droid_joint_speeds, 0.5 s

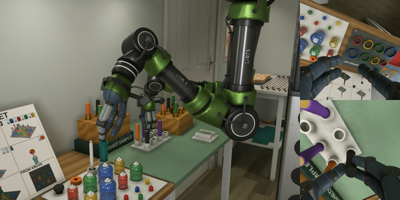R joints -26 1 102 -35 -83 -119, 485 -91 104, 0 0 -100, -80 59 0, 8, tips 0 -14 145, 12 12 147, -12 11 146. L joints 32 -6 140 -32 -98 -125, 362 450 285, 27 8 -96, -10 99 5, 25, tips 0 21 145, 12 -21 146, -12 -20 146. Torso joints 721. Base. Camera -18 1077 554, 37 -89 -25, -92 -39 0

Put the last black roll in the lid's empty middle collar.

[0.14, 0.03, 0.44, 0.04, -0.36, -0.34, 1.00, 0.000, 0.003, -0.001, 0.000, -0.003, -0.003, 0.000, -0.004, -0.002, 0.00, 0.00, 0.00, 0.00, 0.00, 0.00, 0.81, 0.000, 0.000, 0.000, 0.000, 0.000, 0.000, 0.000, 0.000, 0.000, 0.000, 0.000, 0.000, 0.000]
